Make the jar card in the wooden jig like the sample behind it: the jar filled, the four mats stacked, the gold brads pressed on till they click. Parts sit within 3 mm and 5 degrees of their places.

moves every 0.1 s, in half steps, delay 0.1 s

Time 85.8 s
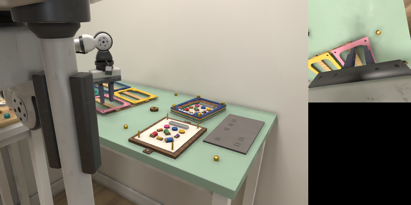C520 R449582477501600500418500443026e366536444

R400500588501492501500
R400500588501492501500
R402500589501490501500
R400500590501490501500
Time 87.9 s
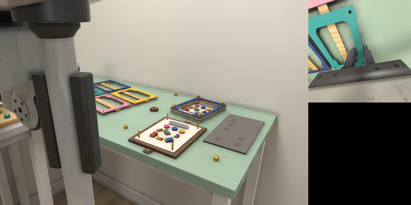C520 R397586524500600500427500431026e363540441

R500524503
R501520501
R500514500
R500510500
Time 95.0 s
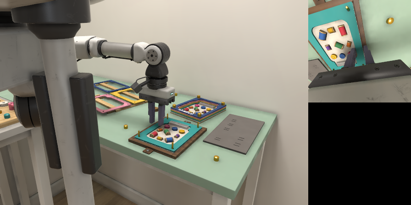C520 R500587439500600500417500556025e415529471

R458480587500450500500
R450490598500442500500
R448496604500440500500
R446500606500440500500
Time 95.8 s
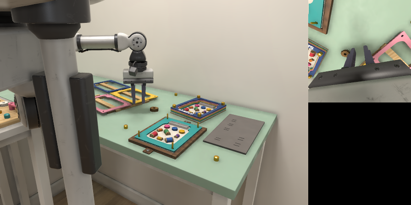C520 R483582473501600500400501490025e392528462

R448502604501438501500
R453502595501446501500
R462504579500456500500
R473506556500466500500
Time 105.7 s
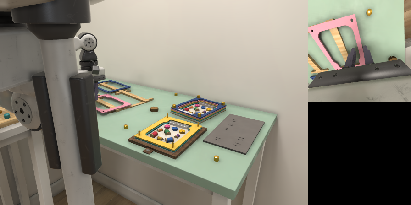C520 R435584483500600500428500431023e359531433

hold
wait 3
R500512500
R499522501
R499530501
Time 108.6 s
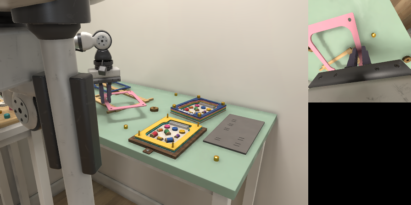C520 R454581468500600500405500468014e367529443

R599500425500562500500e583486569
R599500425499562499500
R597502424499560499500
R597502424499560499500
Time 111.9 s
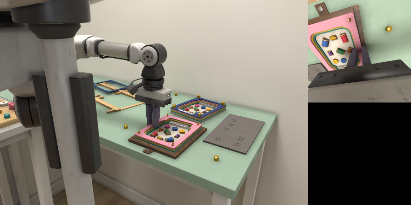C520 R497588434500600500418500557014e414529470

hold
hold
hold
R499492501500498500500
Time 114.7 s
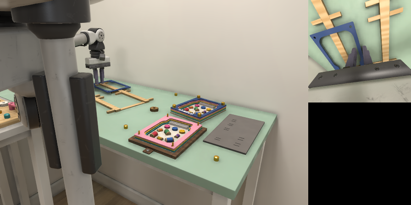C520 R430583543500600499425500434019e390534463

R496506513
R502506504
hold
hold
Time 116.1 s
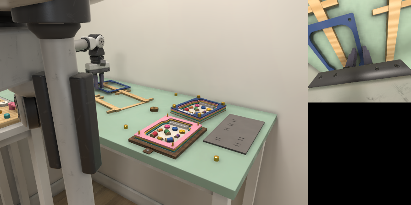C520 R428590547500600500428500431019e392538464

hold
hold
R500500500501500499488
hold
R500500500500500500500
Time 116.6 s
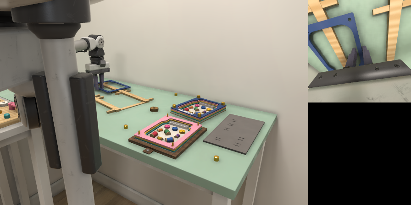C520 R428591547500600500428500431019e391538464

hold
hold
hold
R500498500500500500495
R501484499
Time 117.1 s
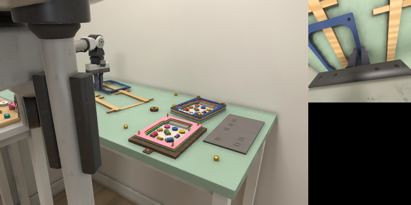C520 R428591547500600500428500431011e391538464

R503468494500502500500
R516456474500508500500
R532454448500518500500
R553466416500530500500
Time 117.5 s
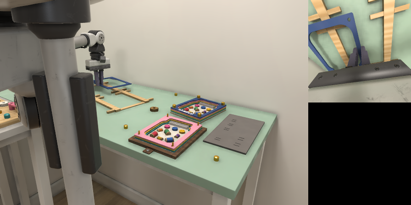C520 R430584544500600500425500434011e390536463

R565480394500538500500
R572492381500540500500
R573498380499542499500
R574500378497542500500
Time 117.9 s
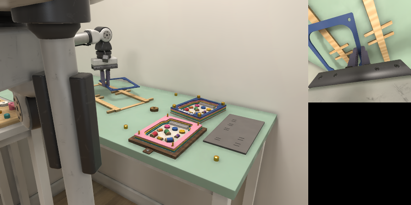C520 R441581526500600501413500452011e382532457

R576500379497542500500
R576500379497542500500
R574502381499542499500
R574502381499542499500
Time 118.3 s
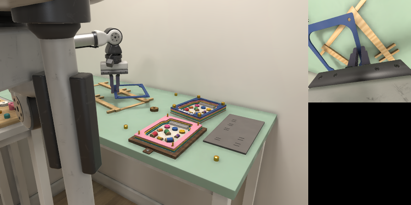C520 R456581502500600500402500479011e379531454

R576500379499542499500
R576500379500542500500
R576500379500542500500
R574500381499542499500
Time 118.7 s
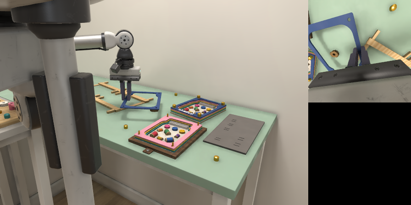C520 R472581475500600501401500511011e382530457

R574500381499542499500
R574500381499542499500
R572502384499542501500
R561502401497534500500
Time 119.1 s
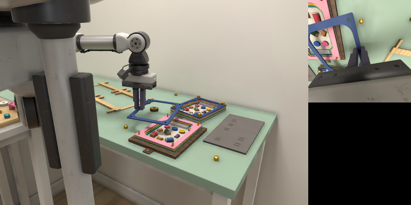C520 R487581451500600501408500539011e395528464

R551502422499528499500
R536504446499518499500
R524506465500514500500
R512506481
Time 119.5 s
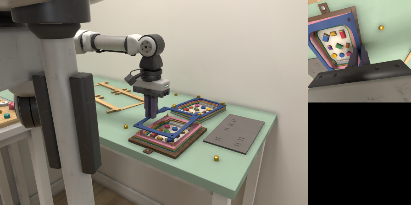C520 R496581436500600500416500555011e411526469

R504506493
hold
hold
hold
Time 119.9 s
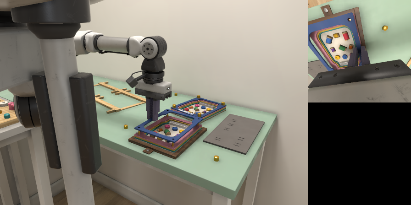C520 R497582435500600500418500557011e414526470

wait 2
R500506500
R500510500
R500516500
R500518500
R500516500
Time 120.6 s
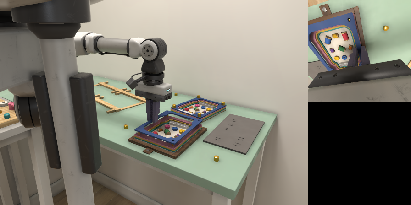C520 R497584435500600500417500557011e414527470

R500512500
hold
hold
hold
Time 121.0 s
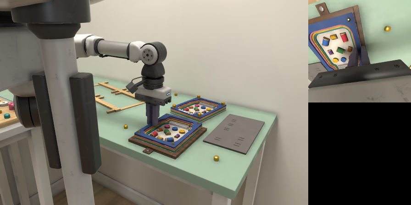C520 R497587435500600500418500557011e414528470

hold
hold
R500500500500502500514
hold
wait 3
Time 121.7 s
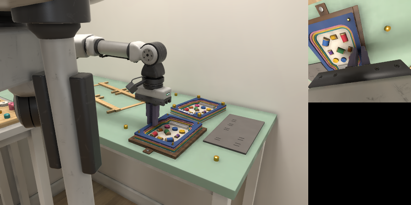C520 R497587435500600500418500557011e414528470

hold
R500494500
R500484500
R487478502496500502500
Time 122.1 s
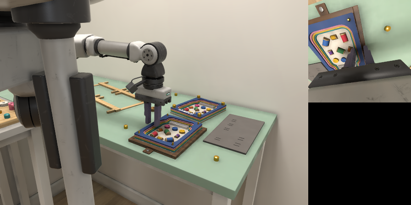C520 R497587435500600500418500557025e414528470

R462478506489500506500
R434484510484498512500
R411492514477498517500
R411502514475500518500
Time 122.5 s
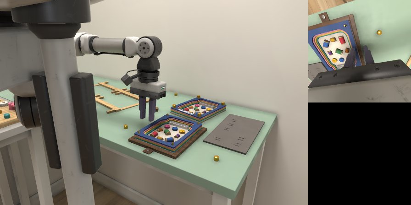C520 R490582436496600494418500557025e407529468

R427510511479500514500e438522478
R449516508486500509500
R469518504
R485516502497502503500
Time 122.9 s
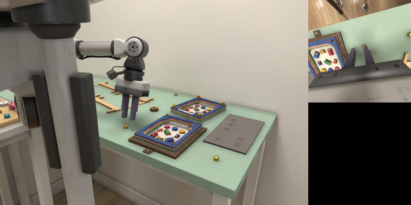C520 R476584438487597480417501556025e394533464

R496512502
hold
hold
R500500500
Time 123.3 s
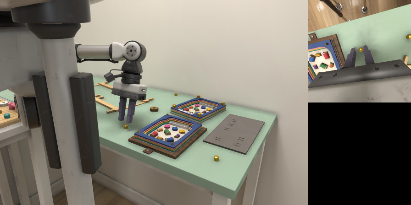C520 R474586438486597479418501557025e392535464

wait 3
R499510501
R497520500
R497526500
R500524500
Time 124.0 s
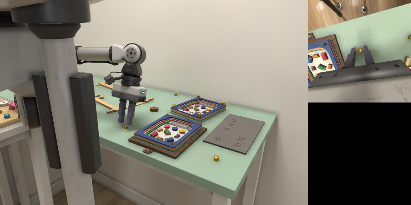C520 R473588439486597479418500557025e392536464

R501518501
R501510501
hold
hold
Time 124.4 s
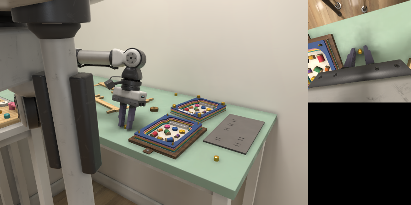C520 R473592439486597479418500557025e392538464

hold
R500500500500498500482
hold
hold
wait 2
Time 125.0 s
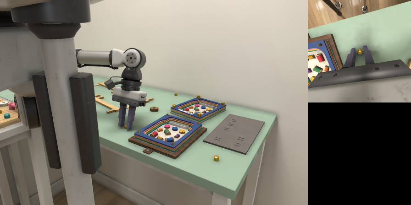C520 R473592439486597479417500556025e392538464

hold
R500492500
R500480500
R507462493500502500500
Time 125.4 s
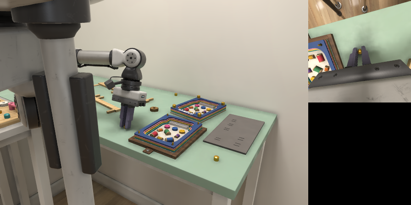C520 R473592439486597479417500556013e392538464

R519446482500504500500
R541448462500508503500
R568468438499514501500
R586490419500518500500
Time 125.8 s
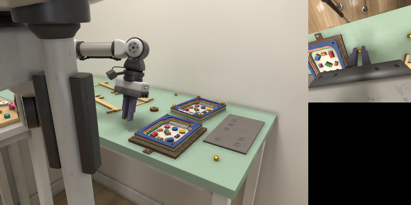C520 R476584436486597479418500558013e397533466

R590500411500518500500e640470528
R587500409500516500500
R587500406499516499500
R579500415499516499500
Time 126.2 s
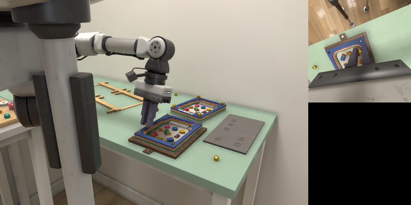C520 R492581420482597481426499567013e425526471

R565502429499514499500
R547500449499510499500
R533500465499506499500
R522500479
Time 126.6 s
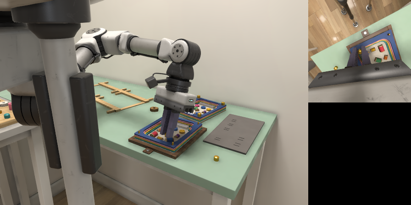C520 R508581403480597483434500575013e448525470

R511502488500502500500
R505500494
hold
hold
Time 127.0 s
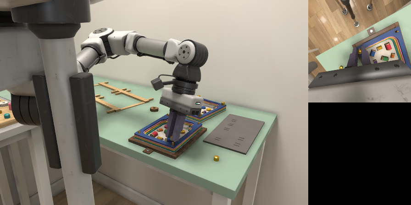C520 R511581400480597483435500576013e453524469

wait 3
R499506499
R499510499
R499514499
R501512499
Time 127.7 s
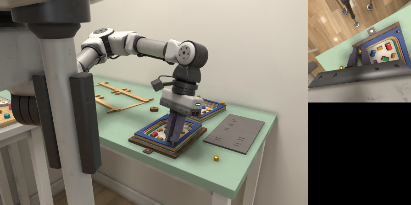C520 R511582400480597483435500576013e453525469

R501512499
R500510500
R500508500
R500506500
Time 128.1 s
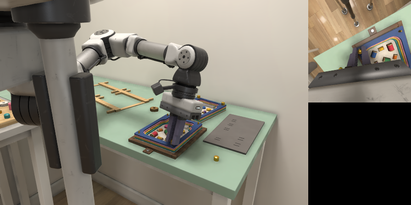C520 R511584399480597483435500576013e454526469

hold
hold
hold
R500504500500500500510
R500504500500500500508
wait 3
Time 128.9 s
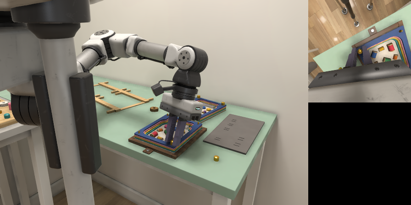C520 R511585399480597483435500576023e454526469

hold
R500492500
R500482500
R496478502
R489482506
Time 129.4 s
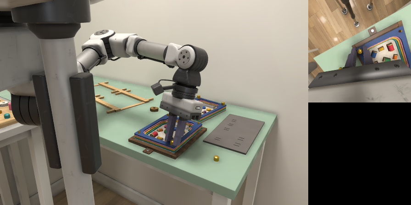C520 R511584399480597483435500576021e454526469

R485492511
R484500512
R488508508
R492516503e492498500
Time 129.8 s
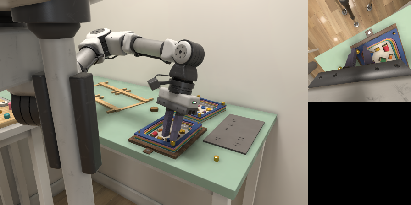C520 R509581401480597483435500576021e450525470

R497520500e499504501
R497526500e501508501
R496528499
R496528499
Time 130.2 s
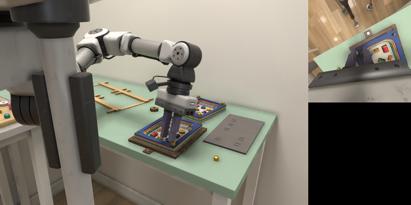C520 R508582401481597483435501576021e449525470

R496522499
R497510500
R497502500
R499496501
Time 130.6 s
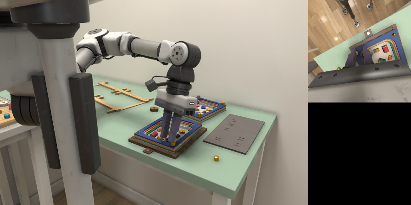C520 R508582401482597482435501576021e449525470

R506494497
R516496488
R522504485
R514514491
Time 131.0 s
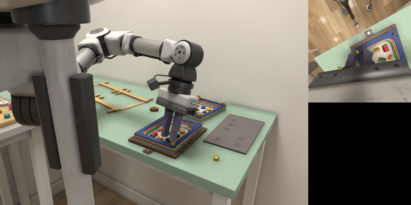C520 R509582401480597483435500576021e451525469

R504516498
R500514500
R500510500
hold
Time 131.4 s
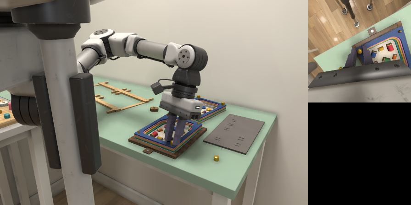C520 R511584399480597483435500576021e454526469

hold
hold
R500500500500500500486
hold
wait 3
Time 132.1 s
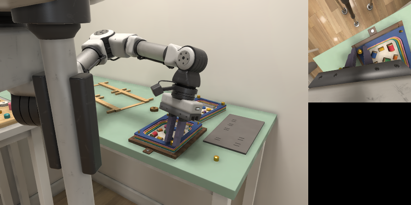C520 R511585399480597483435500576020e454526469

hold
R500498500
R500494500
hold
R500496500
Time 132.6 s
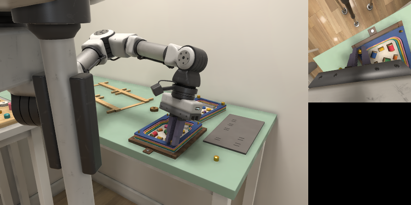C520 R511584399480597483435500576013e454526469

hold
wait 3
R500502500
R500506500
hold
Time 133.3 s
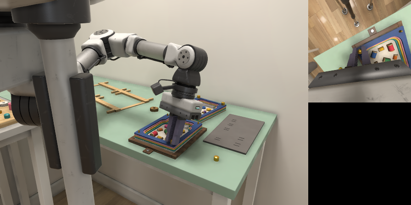C520 R511584399480597483435500576013e454526469

hold
hold
R500500500500500500512
hold
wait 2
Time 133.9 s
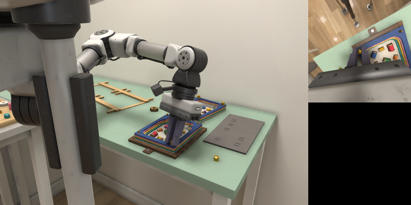C520 R511585399480597483435500576013e454526469

hold
hold
R500492500
R500478500
R518472495500490500500
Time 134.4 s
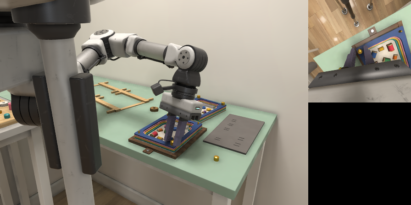C520 R511584399480597483435500576025e454526469

R550480487500474500500
R587490477500458500500
R611498471500446500500e571480470
R611506471500444500500e569478466
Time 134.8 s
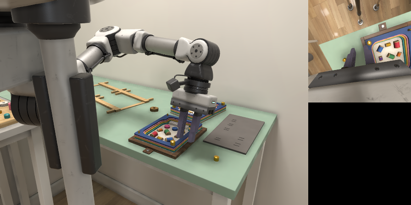C520 R520580397483597480424500565025e459523466

R595514476500452500500e558490472
R567522483499466499500
R538526491500480497500
R517524496
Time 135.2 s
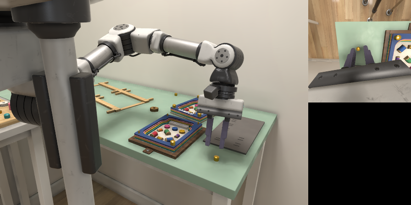C520 R538583392490596476407499537025e472521461

R506516500
R501508499500500500500
hold
hold
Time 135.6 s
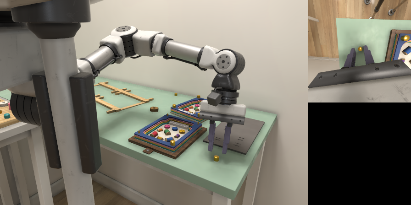C520 R541586392491597476406500534025e473522460

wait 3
R499512499
R500522497
R500526497
R499522499
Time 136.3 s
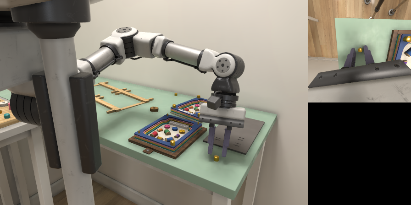C520 R540588391491597476406500534025e474523461

R499516499
R500512500
hold
hold
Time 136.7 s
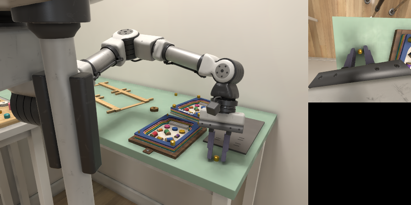C520 R540592391491597476406500534025e474525461

hold
R500500500500500500482
hold
hold
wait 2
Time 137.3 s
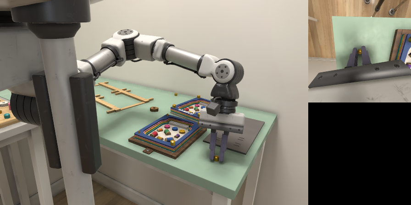C520 R540592391491597476406500534013e474525461

hold
R500496500
R499484501
R500468506500496500500
R497454524500486500500
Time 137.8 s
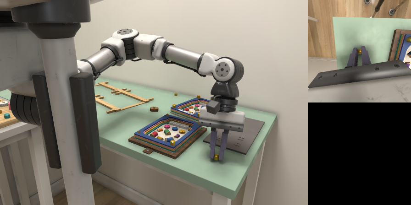C520 R540590391491597476406500534013e474524461

R493446548500474500500
R491454584500456500500e426494530
R487470608500442500500e409508536
R487488624500434500500
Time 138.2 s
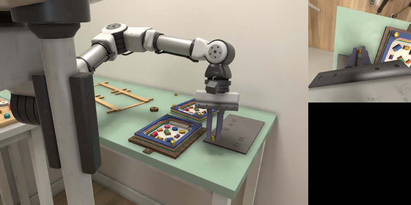C520 R539581403497597474401500512013e465520464

R485496622500434500500
R487502605500442500500
R489504583500456500500
R494504557501470501500
